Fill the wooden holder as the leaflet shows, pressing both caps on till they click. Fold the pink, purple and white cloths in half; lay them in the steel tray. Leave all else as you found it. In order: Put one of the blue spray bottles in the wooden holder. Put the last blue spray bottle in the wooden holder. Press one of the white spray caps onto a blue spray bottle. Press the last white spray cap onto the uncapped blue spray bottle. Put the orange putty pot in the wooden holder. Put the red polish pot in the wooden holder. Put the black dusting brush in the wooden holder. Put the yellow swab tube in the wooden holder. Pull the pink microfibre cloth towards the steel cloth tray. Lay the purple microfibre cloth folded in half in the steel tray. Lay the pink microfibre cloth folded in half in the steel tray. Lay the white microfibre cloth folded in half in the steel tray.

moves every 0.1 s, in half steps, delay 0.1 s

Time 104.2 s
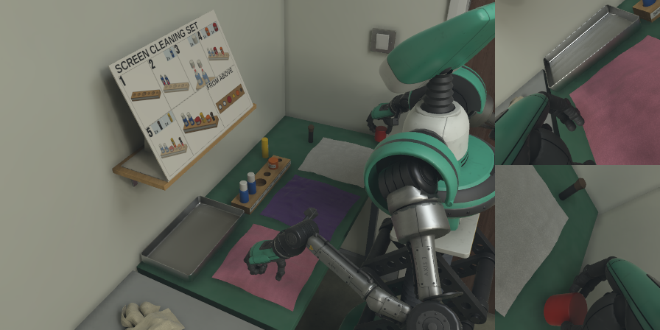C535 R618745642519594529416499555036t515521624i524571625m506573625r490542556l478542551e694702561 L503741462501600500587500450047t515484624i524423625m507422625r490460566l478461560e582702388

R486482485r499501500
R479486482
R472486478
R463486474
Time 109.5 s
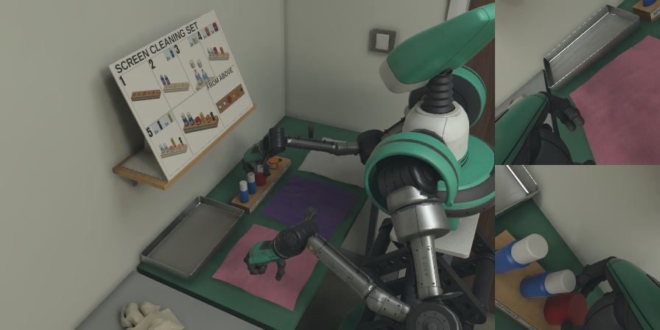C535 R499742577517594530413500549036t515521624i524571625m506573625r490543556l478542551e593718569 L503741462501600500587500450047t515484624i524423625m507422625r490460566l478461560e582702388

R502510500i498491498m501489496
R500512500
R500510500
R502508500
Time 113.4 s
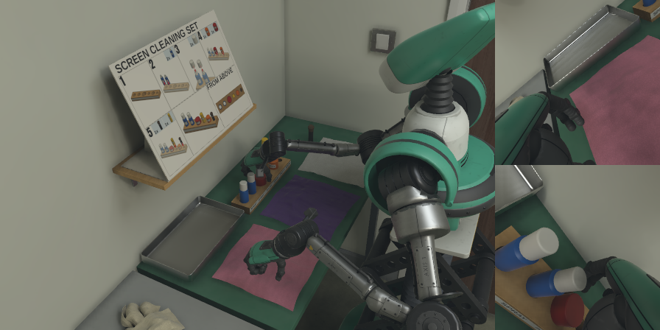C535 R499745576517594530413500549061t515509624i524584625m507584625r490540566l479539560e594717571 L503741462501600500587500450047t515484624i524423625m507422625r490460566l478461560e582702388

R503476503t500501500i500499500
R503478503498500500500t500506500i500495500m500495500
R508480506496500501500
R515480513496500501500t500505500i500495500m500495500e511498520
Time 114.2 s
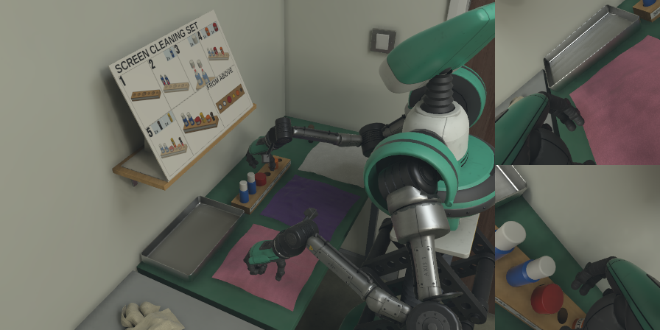C535 R504737581515595526413500549048t515516624i524579625m506579625r490540566l479539560e597716578 L503741462501600500587500450047t515484624i524423625m507422625r490460566l478461560e582702388

R552486547493500504500t500497500i500500501m500500501r500500501l500500501
R552490554493500504500i500501500
R548492556493500504500i500502500
R545496559493502504500t500498501m500501500
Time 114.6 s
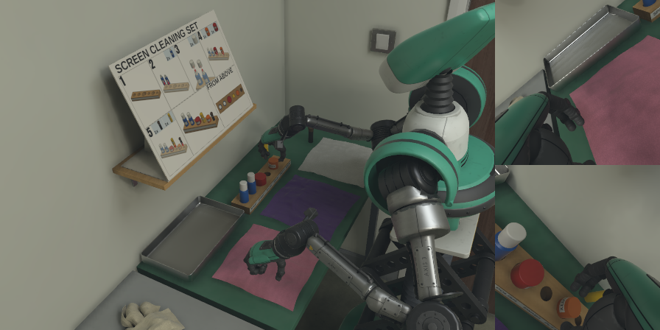C535 R516734591512597520413500550045t515517624i524577626m506577625r490540566l478539560e611718586 L503741462501600500587500450047t515484624i524423625m507422625r490460566l478461560e582702388

R543498562493500504500
R544500566491500504500
R545500569491500504500
R546500573493502504500
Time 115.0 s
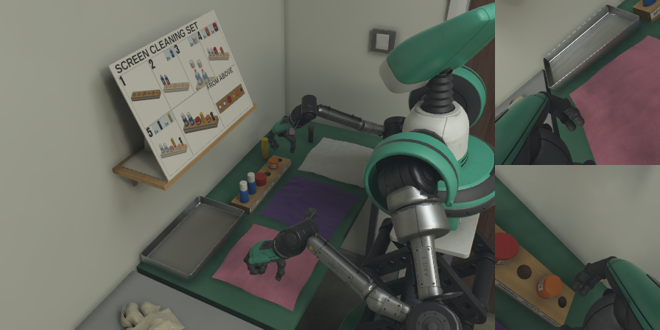C535 R525734604509599515413500550046t515516625i524578625m507578625r490540566l478539560e622718592 L503741462501600500587500450047t515484624i524423625m507422625r490460566l478461560e582702388

R546498573493500504500
R546498573493500506500
R546498573493500506500
R543500570493500504500
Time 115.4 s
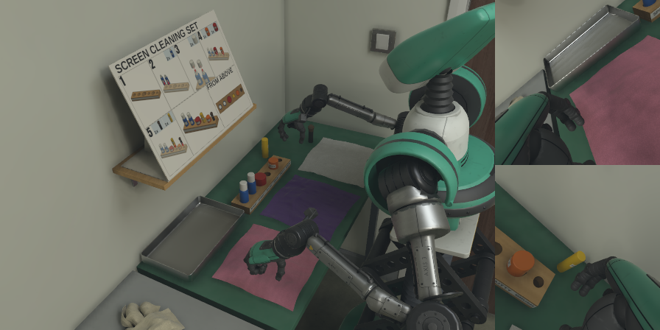C535 R533734617506599510413500550046t515516625i524578625m507578625r490540566l478539560e631717595 L503741462501600500587500450047t515484624i524423625m507422625r490460566l478461560e582702388

R541500568493500504500
R539500563493502504500
R536500557493502504500
R531500552493500504500
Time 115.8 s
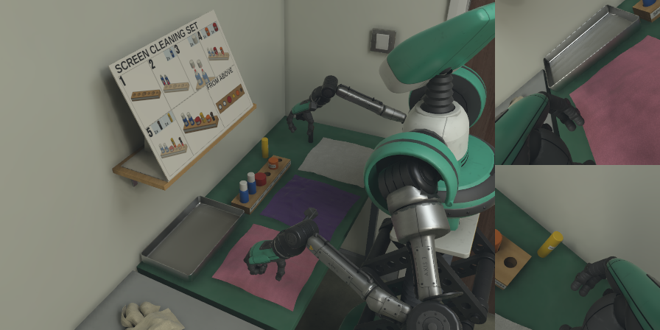C535 R542734633503600504413500550046t515516625i524578625m507578625r490540566l478539560e640713598 L503741462501600500587500450047t515484624i524423625m507422625r490460566l478461560e582702388

R528500547495500503500
R524502542497500503500
R521506536
R518508531
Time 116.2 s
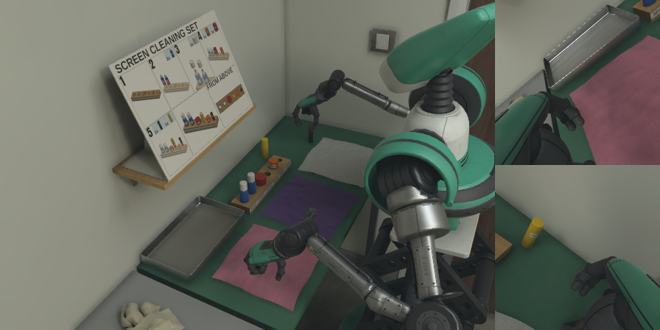C535 R547735642500600500413500550046t515516625i524578625m507578625r490540566l478539560e643712599 L503741462501600500587500450047t515484624i524423625m507422625r490460566l478461560e582702388

R516510525
R513510522
R511510520
R510510516
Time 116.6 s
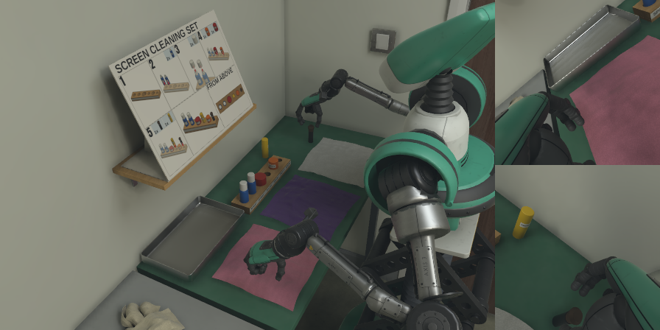C535 R550737647500600500413500550046t515516625i524578625m507578625r490540566l478539560e645711600 L503741462501600500587500450047t515484624i524423625m507422625r490460566l478461560e582702388

R510510514
R504506509
hold
R500500500
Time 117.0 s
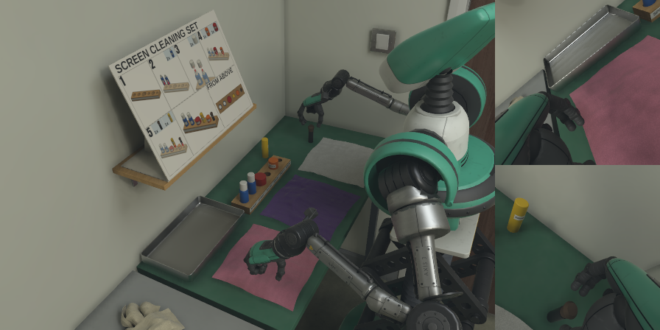C535 R552738650500600500413500550046t515516625i524578625m507578625r490540566l478539560e645711600 L503741462501600500587500450047t515484624i524423625m507422625r490460566l478461560e582702388

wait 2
R500502500
R500506502
R500512502
R501514504
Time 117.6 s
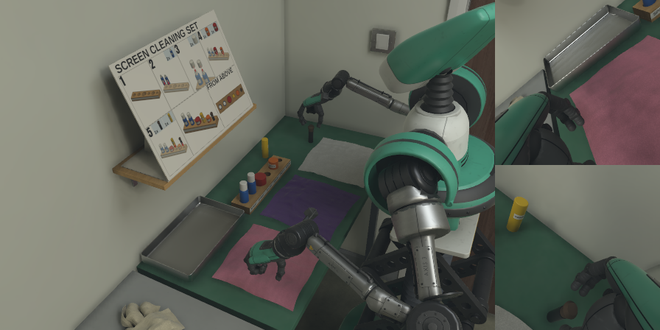C535 R552739650500600500413500550046t515516625i524578625m507578625r490540566l478539560e645711599 L503741462501600500587500450047t515484624i524423625m507422625r490460566l478461560e582702388

R500518502
R500520502500500502500
R500524502
R500524502
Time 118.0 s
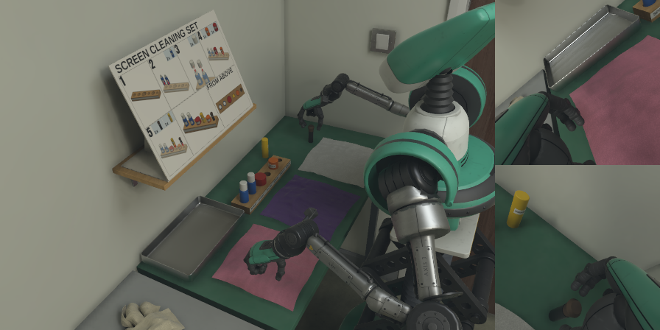C535 R552743651500600500413500550046t515516625i524578625m507578625r490540566l478539560e645712598 L503741462501600500587500450047t515484624i524423625m507422625r490460566l478461560e582702388

R500522500
R500520498
R500518500
R500516500
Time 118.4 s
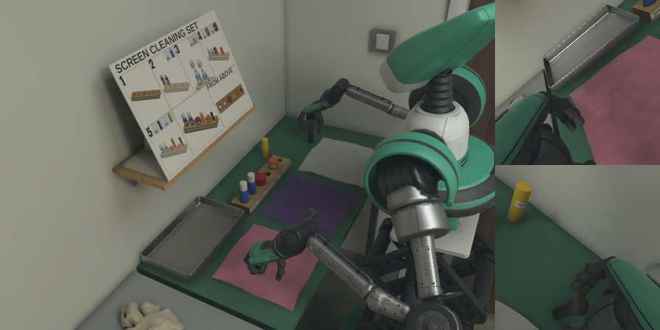C535 R552747651500600500413500550046t515516625i524578625m507578625r490540566l478539560e645713597 L503741462501600500587500450047t515484624i524423625m507422625r490460566l478461560e582702388

hold
hold
R500500500t500501500m500499500
Rt500506500i500495500m500495500
hold
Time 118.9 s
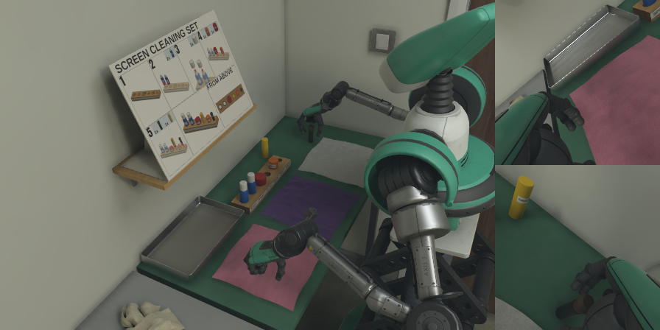C535 R552750651500600500413500550046t515517625i524577625m507577625r490540566l478539560e645714597 L503741462501600500587500450047t515484624i524423625m507422625r490460566l478461560e582702388

Rt500506500i500495500m500495500
Rt500505500i500495500m500495500
Rt500505500i500495500m500495500
Rt500505500i500495500m500495500
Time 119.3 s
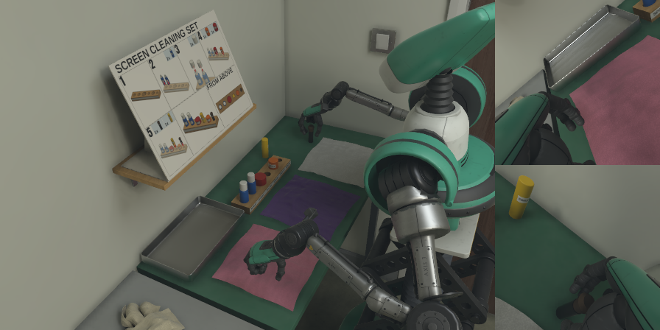C535 R552750651500600500413500550032t515524625i524571625m506570625r490540566l478539560e645714597 L503741462501600500587500450047t515484624i524423625m507422625r490460566l478461560e582702388

Rt500505500i500495500m500495500
Rt500505500i500495500m500495500
Rt499505500i500495500m500495500
Rt499505500i500495500m500495500
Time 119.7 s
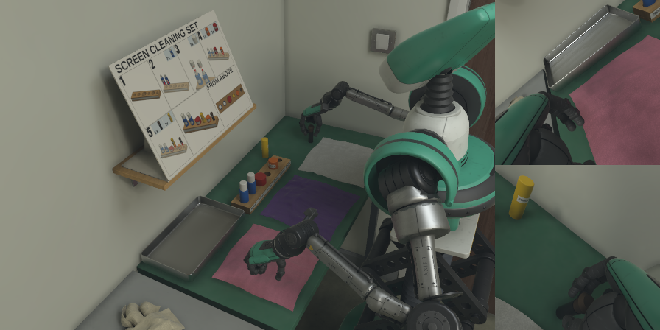C535 R552750651500600500413500550020t516530625i524564625m506564625r490540566l478539560e645714597 L503741462501600500587500450047t515484624i524423625m507422625r490460566l478461560e582702388

Rt500506500i500495500m500495500
Rt500501500i500495500m500499500
Rt500500499i500495500m500500499
Rt500503499i500498500m500497499
